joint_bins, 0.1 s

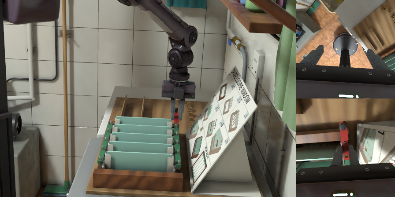R joints 44 88 -78 94 -56 -3 48, 332 -515 101, 0 0 -100, 72 -70 -1, 15. L joints 135 12 -115 88 -78 44 161, 482 36 479, 0 0 -100, 0 -100 0, 110. Torso joints 915. Base. Camera -783 -1547 669, 65 69 -32, 73 -68 4

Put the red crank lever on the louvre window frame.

127 127 128 127 129 128 128 0 128 128 128 128 128 128 128 255 128 128 128 128
